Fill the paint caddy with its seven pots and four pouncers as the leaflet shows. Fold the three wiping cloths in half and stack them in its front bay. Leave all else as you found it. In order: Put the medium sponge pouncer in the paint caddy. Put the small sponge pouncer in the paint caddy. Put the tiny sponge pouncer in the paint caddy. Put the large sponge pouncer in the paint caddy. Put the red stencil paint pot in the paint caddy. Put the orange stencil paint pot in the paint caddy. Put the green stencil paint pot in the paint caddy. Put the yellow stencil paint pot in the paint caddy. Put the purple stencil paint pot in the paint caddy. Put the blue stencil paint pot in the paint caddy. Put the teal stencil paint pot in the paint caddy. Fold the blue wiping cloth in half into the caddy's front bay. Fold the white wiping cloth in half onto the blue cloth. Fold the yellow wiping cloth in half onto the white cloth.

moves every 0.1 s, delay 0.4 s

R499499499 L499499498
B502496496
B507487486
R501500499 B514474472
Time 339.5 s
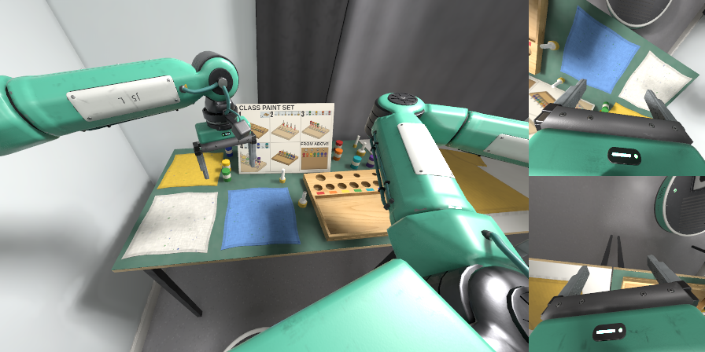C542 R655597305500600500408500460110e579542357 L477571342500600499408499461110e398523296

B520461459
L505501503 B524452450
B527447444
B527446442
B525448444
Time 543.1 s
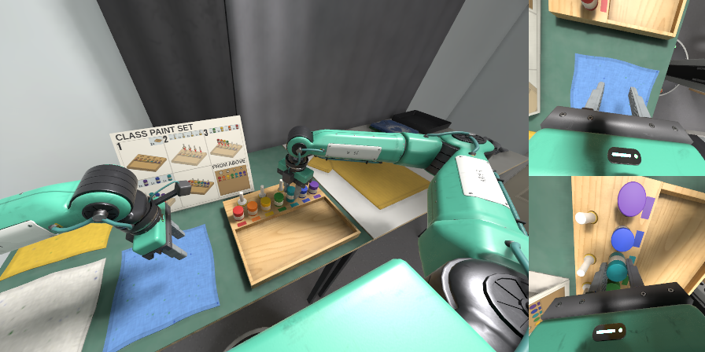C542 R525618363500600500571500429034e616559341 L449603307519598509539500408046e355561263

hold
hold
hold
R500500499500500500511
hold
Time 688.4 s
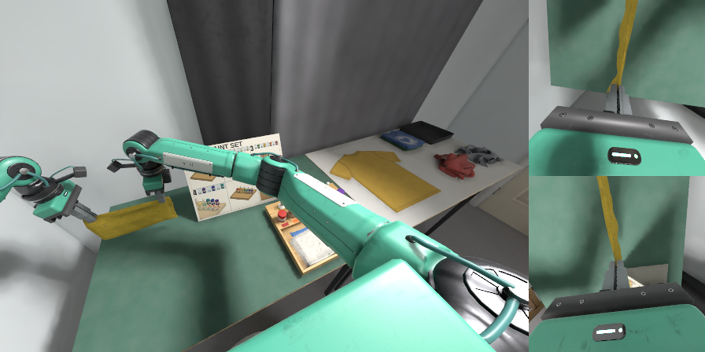C542 R415617354488599496461499592002e513580347 L368617334519598508539500408002e346569238

R538499492 L538499492
R538500493 L537499493
R538500493e530511504 L537499493
R538500494e531510503 L538499494
R538499494e533505504 L538499494
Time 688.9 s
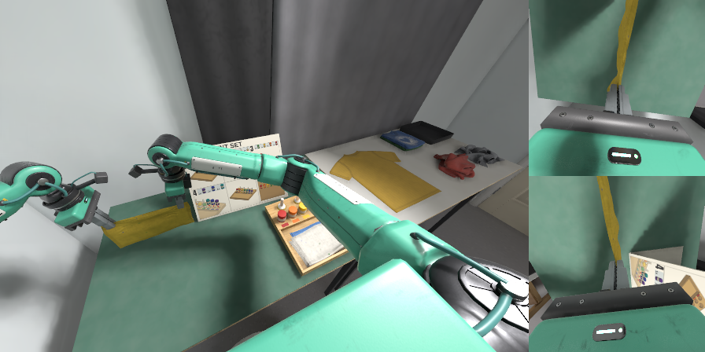C542 R434617349488599496461499592002e531585353 L387617329519598508539500408002e346569237

R538499495e536493507 L538499495
R538500495e537488507 L539499495
R538499495e536494503 L538498495
R538499495 L537499495
R538500495 L537499495
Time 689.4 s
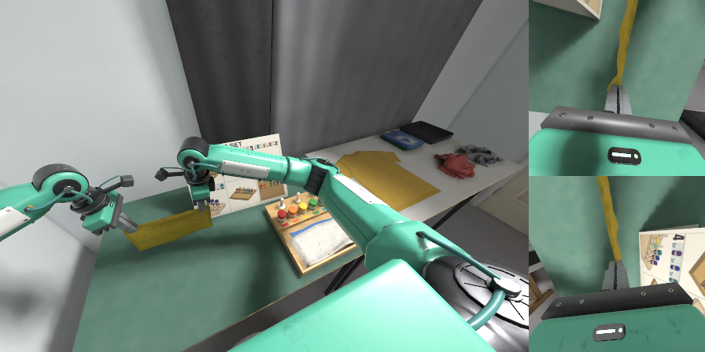C542 R453617346488599496461499592002e549587355 L405617326519598508539500408002e348570243

R538500496 L538499496
R538499496 L538499497
R538499497 L538499496
R537500497 L537499496
R537500497 L537499496
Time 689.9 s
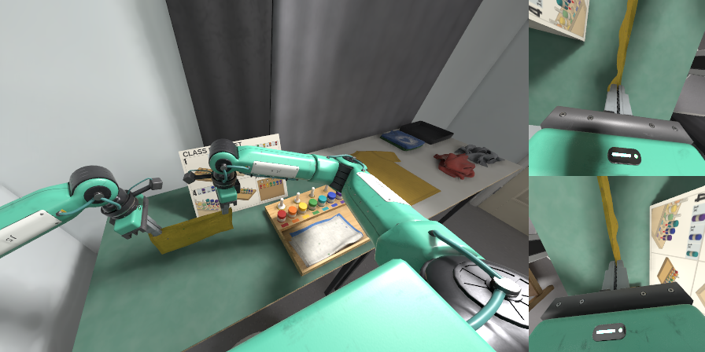C542 R472618344488599496461499592002e568587355 L424617324519598508539500408002e351572253

R537499497 L537500497
R537499497 L537500497
R537499498 L537499498
R537499498 L537499498501500499500
R536500500 L537499500
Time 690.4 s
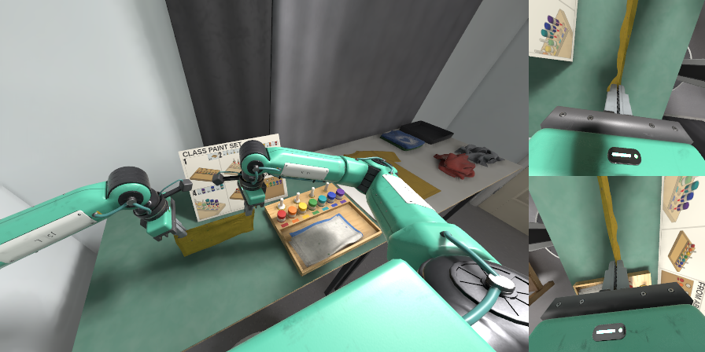C542 R491618343488599495461500592002e588586351 L444618323518598508539500408002e359574266

R536500501 L537499501e524500527
R536499504 L536499503e525498527
R536499505 L536499505
R536499507 L535499507
R535499508 L534499508
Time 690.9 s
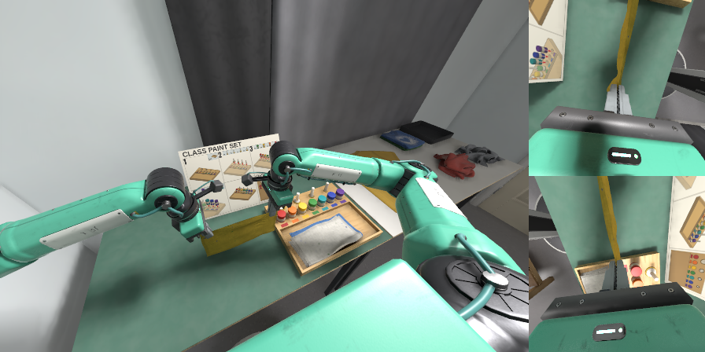C542 R510618343488599495461500592002e608582343 L463618323519598508539500408002e370575280

R535499511 L534499510
R534499512 L534499512
R533499513 L534499513
R533499513 L533499512
R533499513 L533499512500500499500
